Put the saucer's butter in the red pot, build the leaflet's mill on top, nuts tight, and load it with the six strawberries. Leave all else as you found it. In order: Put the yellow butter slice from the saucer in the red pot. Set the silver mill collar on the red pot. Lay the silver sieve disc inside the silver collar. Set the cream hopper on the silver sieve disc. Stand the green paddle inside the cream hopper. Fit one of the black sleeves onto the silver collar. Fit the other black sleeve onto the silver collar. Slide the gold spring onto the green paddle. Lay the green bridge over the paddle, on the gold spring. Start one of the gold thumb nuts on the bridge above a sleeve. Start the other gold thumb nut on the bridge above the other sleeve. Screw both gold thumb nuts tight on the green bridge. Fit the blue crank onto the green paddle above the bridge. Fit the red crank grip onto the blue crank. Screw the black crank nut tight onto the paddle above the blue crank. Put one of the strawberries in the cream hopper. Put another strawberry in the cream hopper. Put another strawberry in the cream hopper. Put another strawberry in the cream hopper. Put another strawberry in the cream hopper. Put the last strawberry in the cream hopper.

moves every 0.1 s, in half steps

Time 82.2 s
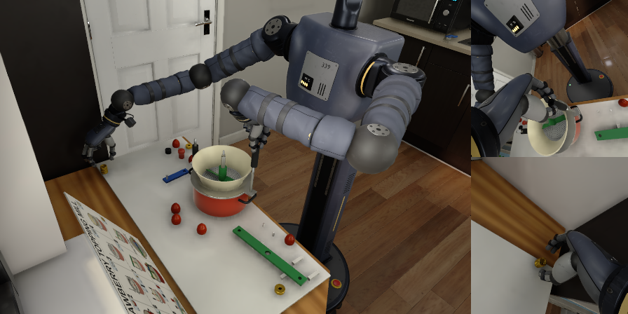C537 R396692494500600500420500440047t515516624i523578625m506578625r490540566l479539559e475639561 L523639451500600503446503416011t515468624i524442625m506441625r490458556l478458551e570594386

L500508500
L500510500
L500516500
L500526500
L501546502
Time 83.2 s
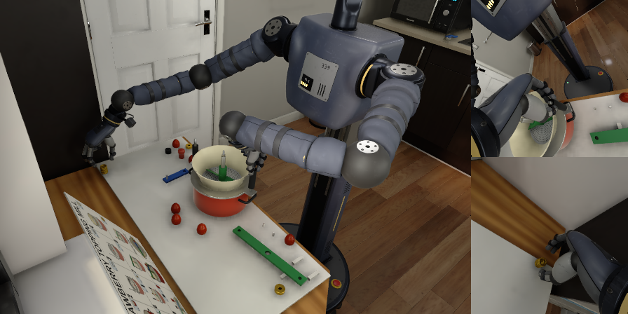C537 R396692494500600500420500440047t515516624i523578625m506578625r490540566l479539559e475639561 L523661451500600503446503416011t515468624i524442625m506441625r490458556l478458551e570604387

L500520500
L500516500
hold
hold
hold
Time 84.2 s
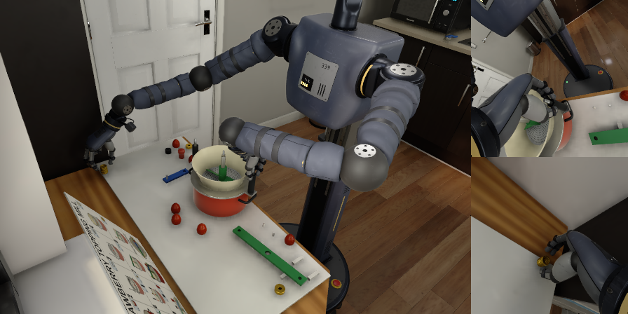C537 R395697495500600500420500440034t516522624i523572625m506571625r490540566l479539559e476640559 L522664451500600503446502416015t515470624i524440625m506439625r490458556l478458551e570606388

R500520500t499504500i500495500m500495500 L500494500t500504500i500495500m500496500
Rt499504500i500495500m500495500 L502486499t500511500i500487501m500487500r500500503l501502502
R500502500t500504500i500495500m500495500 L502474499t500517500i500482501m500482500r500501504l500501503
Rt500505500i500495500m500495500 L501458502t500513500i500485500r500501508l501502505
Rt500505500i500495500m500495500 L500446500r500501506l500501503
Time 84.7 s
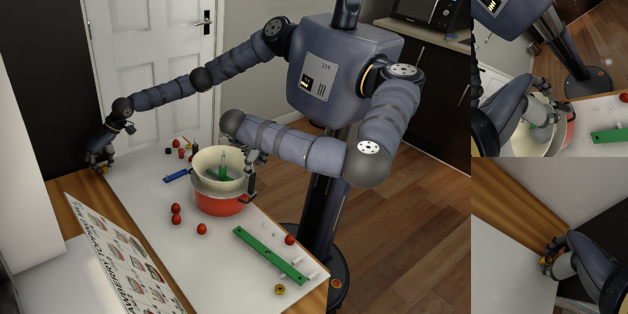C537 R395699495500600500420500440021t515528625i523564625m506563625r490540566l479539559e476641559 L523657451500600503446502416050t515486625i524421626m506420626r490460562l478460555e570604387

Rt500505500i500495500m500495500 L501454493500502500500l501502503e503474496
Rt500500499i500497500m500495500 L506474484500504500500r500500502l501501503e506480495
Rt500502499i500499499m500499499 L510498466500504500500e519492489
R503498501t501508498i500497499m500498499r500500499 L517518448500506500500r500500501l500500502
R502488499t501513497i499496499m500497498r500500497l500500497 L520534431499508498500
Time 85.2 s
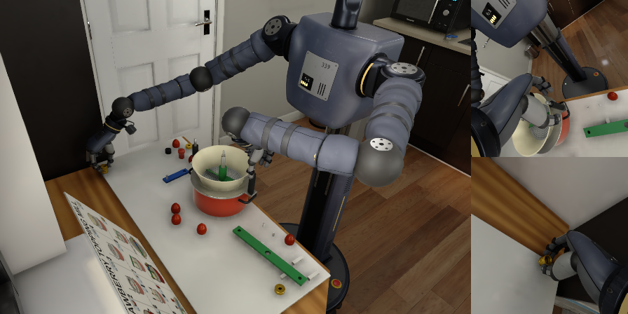C537 R395699495500600500420500440017t515529624i524562625m506561625r490540565l479539559e476641559 L525655442499600503443502418053t515487624i524420625m506419625r490460566l479461559e574600385

R504478498500498500500t501510498i499496499m500497499 L522546421499508498500
R520464495500494500500r500500497l501500497 L523552418498508501500
R541456489500488500500i499495498m500496498r500500497l501501498 L524558420498508501500e536512487
R565454482500482500500l501501498 L524562424497508499500
R582454476500480500500t501509498r500500497l500500498 L522566430497510499500
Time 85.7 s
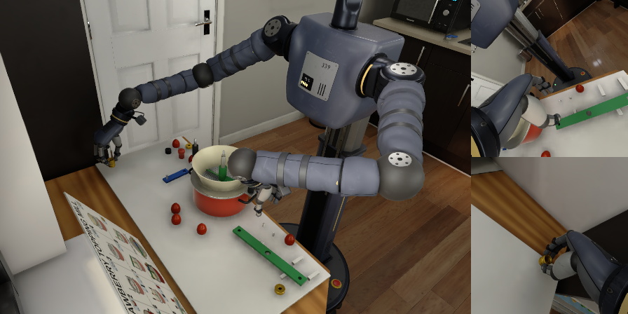C537 R406688492500600500426500432016t515530624i524562625m506561625r490540561l479540555e477640566 L532670421500600502437502423053t515487624i524420625m506419625r490460566l479461559e584605381

R590454475500478500500t501511497i499494498m500496498r500500497l500500498 L519574438497510499500
R592454474499478498500t501512497m500495498l500500498 L514578447498510501500
R592456474499478498500r500501498l500501498 L510578460498508501500
R592456474499478498500r500501498l500501498 L508572474498508501500e493524508
R592456474499478498500 L505554487
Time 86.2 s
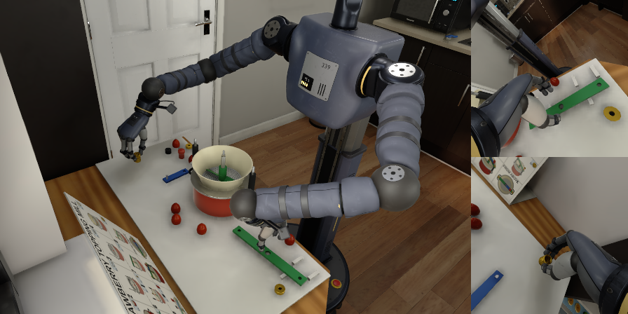C537 R431676485499600500442499419016t515530624i524562625m506561625r490541557l478541552e480639575 L535691410500600501430501428053t515487624i524420625m506419625r490460566l479461559e586613382

R592454474501478497500 L501532497498502501500
R592454474502480499500r499501499l500501499 L500514500498502501500
R591454472500480500500 L500504500
R591456472499478498500
R592456474499478498500r500502499
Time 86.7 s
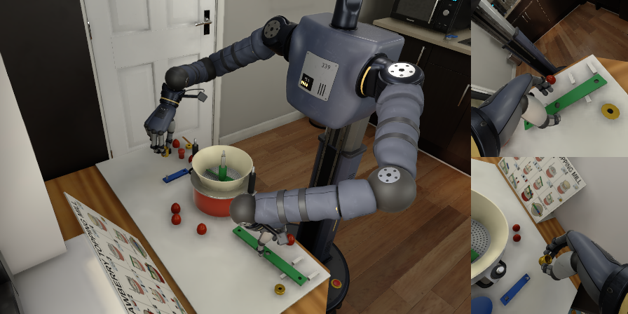C537 R456664478499600500459500409016t515530624i524562625m506561625r490542556l478542551e480638576 L535694409500600500430500429053t515487624i524420625m506419625r490460566l479461559e585615383

R592454474499478498500
R592454474502478499500
R592454474502478499500
R591456472499480498500
R589456473499480498500
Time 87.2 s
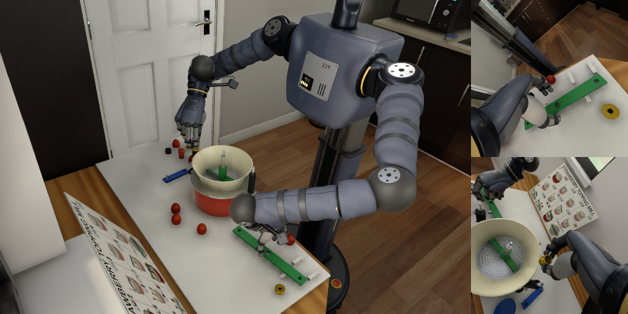C537 R481652471500600500477500403016t515530624i524562625m506561625r490543555l478542551e477639567 L535694409500600500430500429053t515487624i524420625m506419625r490460566l479461559e585615383

R590458475500480500500
R580466477500480500500
R565478482502482499500
R541494489501486497500
R520506495499492498500
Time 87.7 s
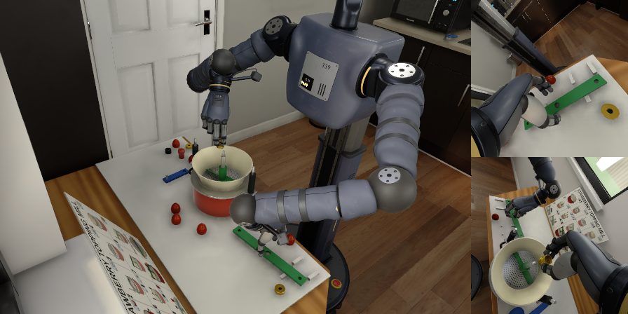C537 R498646466500600500493500400016t515530624i524562625m506561625r490543555l478542551e475639554 L535694409500600500430500429053t515487624i524420625m506419625r490460566l479461559e585615383

R508508498
hold
hold
hold
hold
R498500501
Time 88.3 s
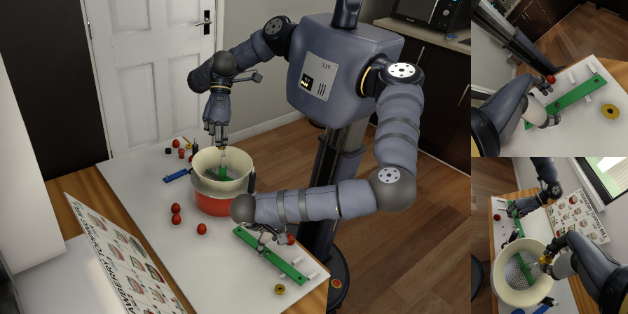C537 R499647466500600500494500400016t515530624i524562625m506561625r490543555l478542551e475640554 L535693409500600500430500429053t515487624i524420625m506419625r490460566l479461559e585615383

hold
hold
hold
R504502503502500499500
R507506506503500496500
R507506506503500496500
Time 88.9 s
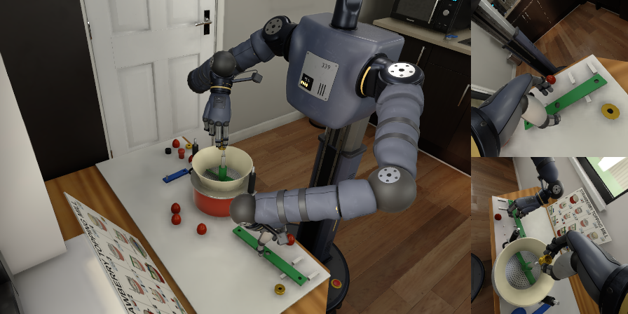C537 R499647467501600501494501400016t515530624i524562625m506561625r490543555l478542551e476640554 L535693409500600500430500429053t515487624i524420625m506419625r490460566l479461559e585615383

R507506506503500496500
R504508505
R501510502
R500510500
R500512500
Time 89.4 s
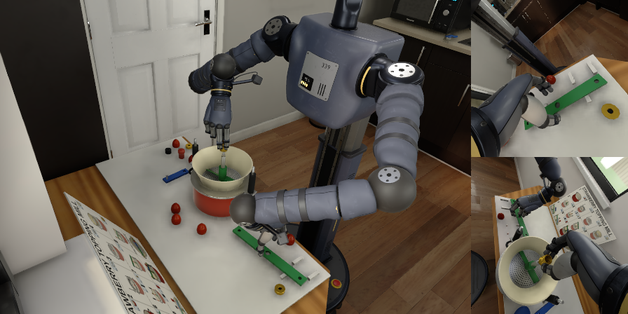C537 R500650468503600502494502400016t515530624i524562625m506561625r490543555l478542551e476641556 L535693409500600500430500429053t515487624i524420625m506419625r490460566l479461559e585615383

R500520500
R500528500
R500542500
R501556502
R501550502
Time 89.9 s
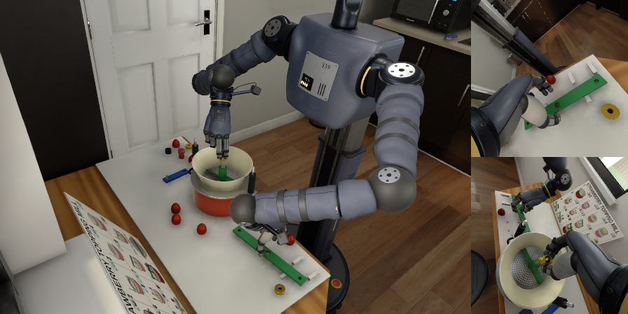C537 R500659468503600502494503400016t515530624i524562625m506561625r490543555l478542551e480645560 L535693409500600500430500429053t515487624i524420625m506419625r490460566l479461559e585615383

R500534500
R500522500
R500516500
R500508500
hold
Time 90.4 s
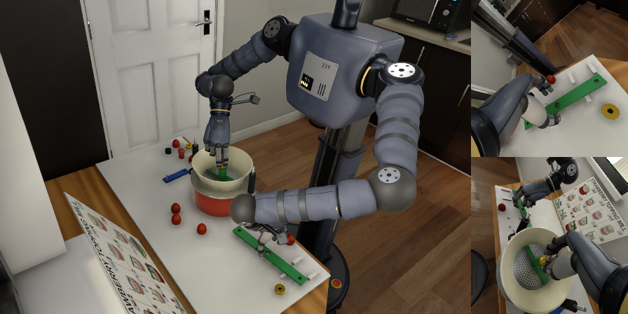C537 R500665468503600502494502400016t515530624i524562625m506561625r490543555l478542551e482647563 L535693409500600500430500429053t515487624i524420625m506419625r490460566l479461559e585615383

hold
R500502500t500506498i500497499m500498499 L500508500t500495500i500505500m500505500
Rt500499500i500499500m500499500 L500516500
Rt500498500i500502500m500502500 L498524501t500495500i500505500m500505500
Rt500498500i500503500m500503500 L498530501t500496500i500505500m500505500
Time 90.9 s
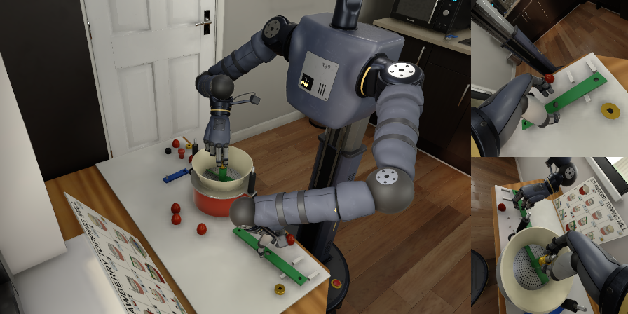C537 R500666468503600502494502400018t515529624i524563625m506561625r490543555l478542551e482647563 L535697409500600500430500429044t515483625i524424625m506424625r490460566l479461559e584617384

R500498500t500497500i500504500m500504500 L498528501t500496500i500505500m500505500
R500494500t500493500i500508500m500509500r500499502l500499501 L500520500t500496500i500505500m500505500
R502482499t500485500i500515500m500517500r500498506l501497503 Lt500496500i500505500m500505500
R502468499t500488500r500499504l500498504 Lt500495500i500505500m500505500
R500448500t500492500r500497504l501498506 Lt500495500i500505500m500505500
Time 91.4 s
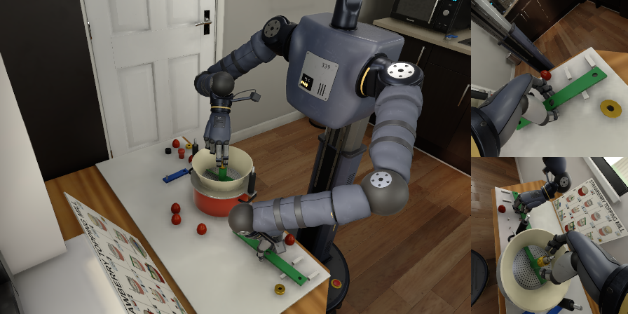C537 R500662468503600502494502400046t515516624i524577625m506577625r490541560l478540553e481646561 L535701409500600500430500429030t515477625i524432625m506432625r490460566l479461559e583619385

R499434503500498500500r500499505 L500500500t500495500i500505500m500505500
R496438506500492500500l501500504 Lt500495500i500505500m500505500
R493456517500486500500l500500502 Lt500496499i499502499m500502499
R480480538500480500500r500500502l500500502 Lt501488497i499505499m500505498r500500498l500499499
R471502560500472500500 L500498500t501480494i498508497m500508496r500500497l501500497
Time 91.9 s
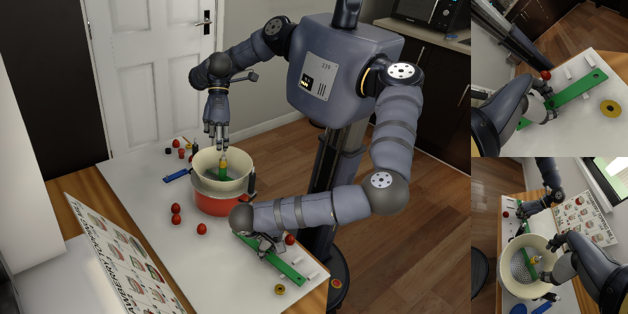C537 R498649472502600502503502400052t515513624i524580625m506580625r490540565l478539559e476639562 L535701409500600500430500429024t515474625i524435625m506435626r490460565l478461559e583619385

R465522579500468500500 L501490502t502479493i498509497m500509496l501499497
R460536588498468501500 L501476502t501479494i498511497m500511496r500500497
R457542591498468501500 L501458502r500500497l501499498
R457546591500468500500 L499442503500498500500l500500498e507466488
R458546589500470500500 L496424506499496498500r500500497l500500498
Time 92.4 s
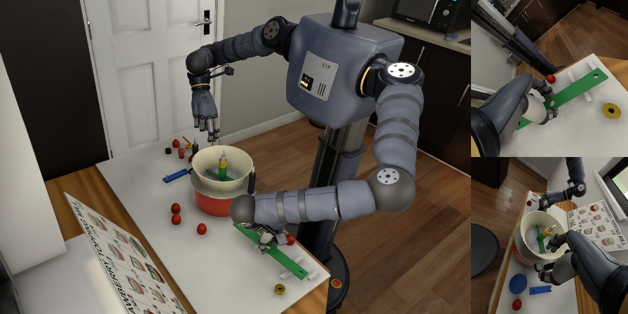C537 R487658495501600502533501406052t515513624i524580625m506580625r490540566l478539560e482628592 L535693410500600500430500429023t515473624i523435626m507435625r490460561l479460555e585615383

R458548589500470500500 L494408510499496498500
R458548589500468500500 L491402518500496500500t502479494m499510496r500499497l500499498
R458550589498468501500 L486402527500494500500e497456493
R459552586498468501500 L479410539500494500500
R461556585501466502500 L472418549500496500500r500499498l500499498
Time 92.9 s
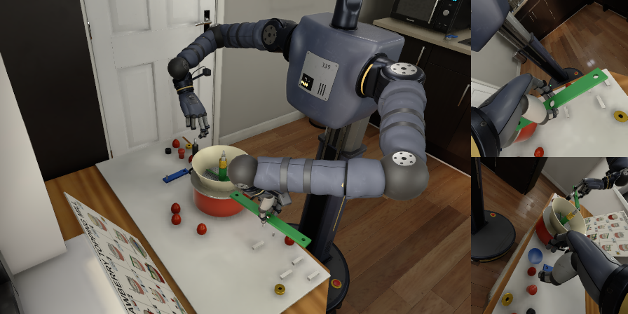C537 R476672519501600501558500419052t515513624i524580625m506580625r490540566l478539560e489614608 L531667416500600500433499425023t515473624i523435626m506435625r490459558l478459552e585603380

R461562581501464502500 L465430561502496499500
R463568575498464501500 L457444573502494499500e447476519
R470572563498468501500 L455462581r499498499
R479570548501472502500 L453474587500496500500
R488554526501478502500 L451480588500496500500
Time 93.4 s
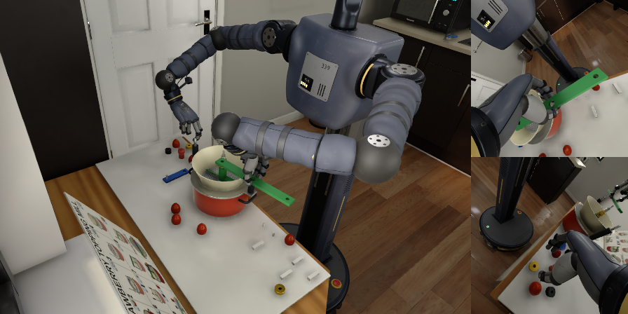C537 R467690537500600500580500440052t515513624i524580625m506580625r490540566l478539560e491619607 L520653436500600500436500423023t515473624i523435626m506435625r490457556l478458551e571599386

R495534509500486500500 L451482588500496500500e432496543
R499518503 L453484587501496502500e434494547
L453484587501496502500e437492550
R502500499501500502500 L455486583501496502500e439496553
L459486577501496502500e445494553
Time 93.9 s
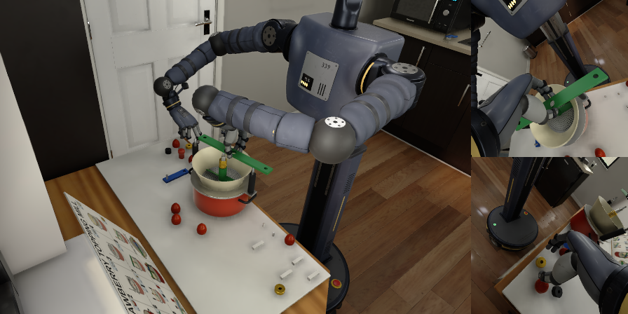C537 R466695538500600500583500445052t515513624i524580625m506580625r490540566l478539560e491622605 L506649460500600500439500421023t515473624i523435626m506435625r490457556l478458551e553598399

L468492559e463498540
L479500539500498500500e474500530
L489512519500498500500
L497518508
L501512502
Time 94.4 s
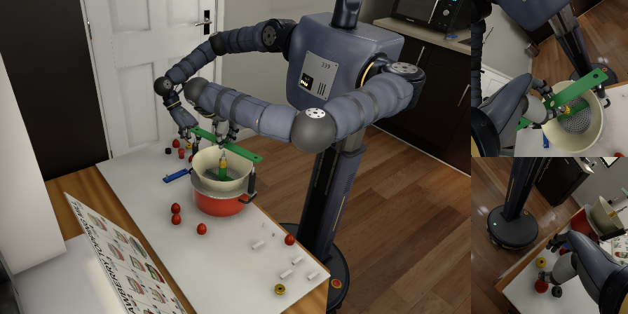C537 R466695538500600500583500445052t515513624i524580625m506580625r490540566l478539560e491622606 L501650469500600500441500419023t515473624i523435626m506435625r489457556l478458551e546598407

L500504500
hold
hold
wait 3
L498506496502498499500
L495512494
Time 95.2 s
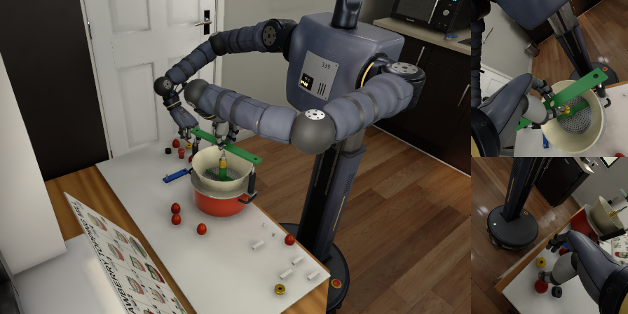C537 R466695538500600500583500445052t515513624i524580625m506580625r490540566l478539560e491622606 L501651469500600500441501419023t515473624i523435626m506435625r489457556l478458551e546599406

L495514494
L497514493501500497500
L498512496
L500510500
L500510500
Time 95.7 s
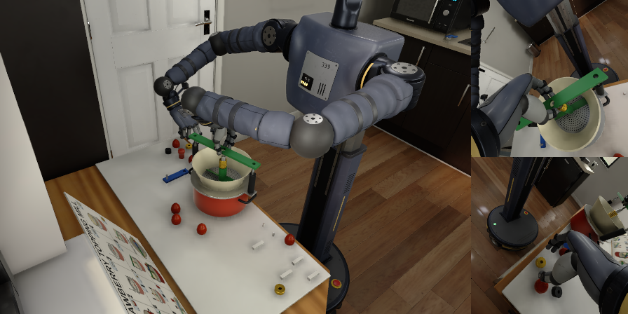C537 R466695538500600500583500445052t515513624i524580625m506580625r490540566l478539560e491622606 L500655468502600501442502419023t515473624i523435626m506435625r489457556l478458551e546602407

L500512500
L502514499
L504516498
L502514499
L500510500
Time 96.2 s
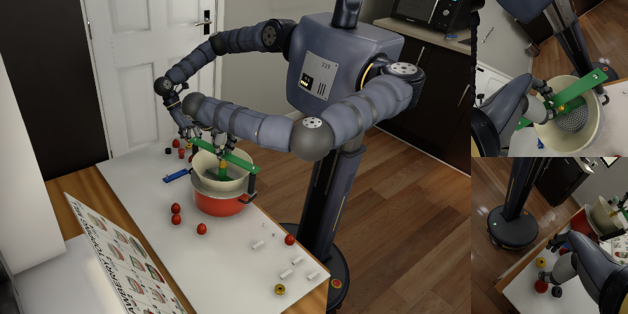C537 R466695538500600500583500445052t515513624i524580625m506580625r490540566l478539560e491622606 L500659468502600501442502419023t515473624i523435626m506435625r489457556l478458551e546604407

L500506500
L498504501
L498506501
L500506500
hold
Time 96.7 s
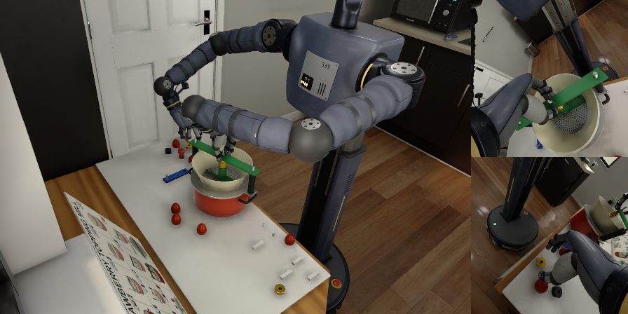C537 R466695538500600500583500445052t515513624i524580625m506580625r490540566l478539560e491622606 L500660468502600501441502419023t515473624i523435626m506435625r489457556l478458551e546605408

hold
hold
L500506500e498496501
L500510500
L500506500
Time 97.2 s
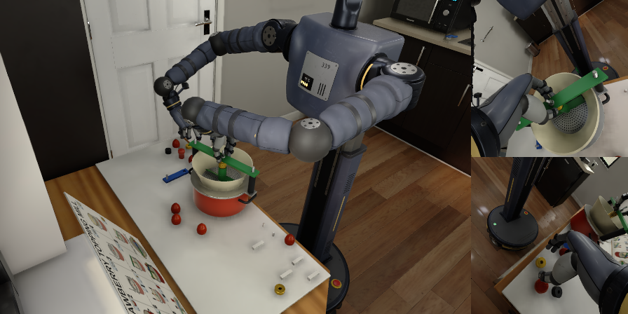C537 R466695538500600500583500445052t515513624i524580625m506580625r490540566l478539560e491622606 L500662468502600501442502419023t515473624i523435626m506435625r489457556l478458551e546605408

hold
hold
R500506500t500504500i500496500m500496500 L502502499t501485496i500508498m499508497
R498512501t500505500i500495500m500495500 Lt500495499i500503499m500503499
R498522501t500505500i500495500 L500502500t500501500i500499500m500499500
R500530500t500505500i500495500m500496500 L500500500t500502500i499498500m500498500
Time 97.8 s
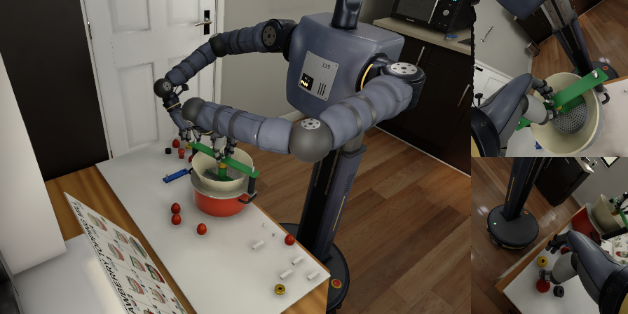C537 R466697539500600500583500445043t515517625i524575625m506576625r490540566l478539560e491624605 L500662468502600501442502419025t515475625i524435626m506435626r489457556l478458551e546605408

R500526500t500504500i500496500m500496500 L500498500t500503500i499496500m500496500
R500518500t500504500i500496500m500496500 L500494500t500504500i500496500m500496500
Rt500504500i500496500m500496500 L500484500t500511500i500488500m500488500r500502504l500501504
Rt500504500i500496500m500496500 L502472499i500488500m500488500r500501504l500501503
Rt500505500i500496500m500496500 L502456499r500502507l501502506
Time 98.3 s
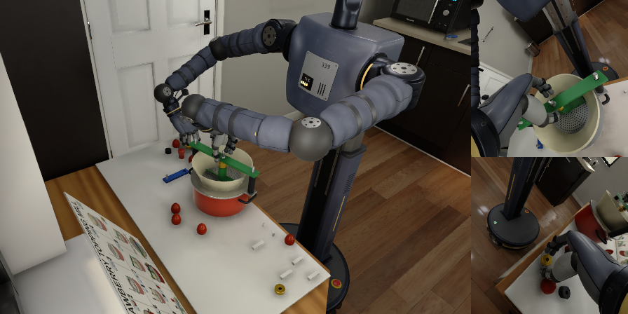C537 R466702538500600500583500445031t515523625i524569625m506570625r490540566l478539560e491626604 L500659468502600501442502419046t515484625i523423626m506423626r490459559l478459553e546603407

Rt500505500i500496500m500496500 L502448499500498500500l500500503
Rt500505500i500496500m500496500 L505458491500488500500r500500504l500499503e515474480
Rt500505500i500496500m500496500 L510474480500476500500r500500502l500500502e529480464
Rt500505500i500495500m500496500 L520492462500468500500r500500502e547492449
R501498497t500503499i499499500m500499500 L524504449502466499500
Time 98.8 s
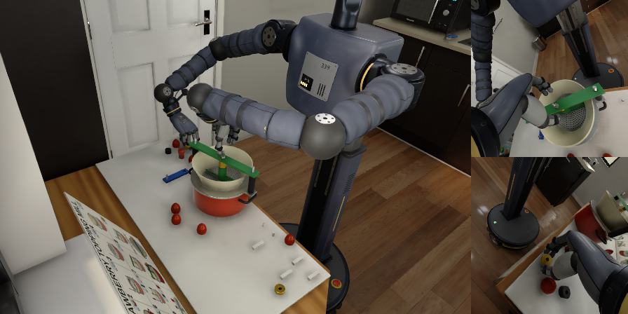C537 R466702539500600500583500445022t515528625i524564626m506565625r490540566l478539560e491627604 L502650464501600501455501411052t515487624i523420626m506420626r490459564l478460558e552598400

R501488497500498500500t500508498i499498499m500498499r500500499l500500498 L527512441500464500500r500500502l501500501
R501474497500496500500t501512496i499496498m500496498r500500497l501500497 L529518440500462500500l501500501
R501448493500486500500 L529518440500462500500e573504449
R504428480500476500500t501512497i499494499m500494498r500500497l501501497 L529518440500464500500l500501501e572502457
R511416462500468500500r500500497 L531518439500464500500e576500459
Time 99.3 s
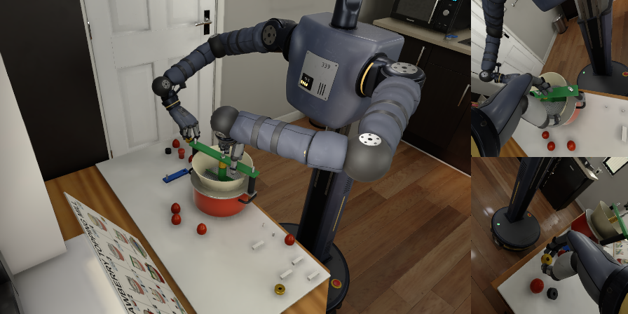C537 R466691536500600500589500454020t515530624i524565625m507566625r490540563l479539557e489623603 L510654447501600501488501401052t515487624i523420626m506420626r490459566l479460559e571600386

R514416445500462500500l501500498 L530520437500464500500
R516418432502460499500t501511497r500500497l500500498 L528518438500464500500
R517422423502462499500 L528518438500464500500l501500500
R519428418500464500500i499494498r500501497l500500498e450510418 L529520440500462500500
R521432415500464500500e443484414 L530520442500462500500
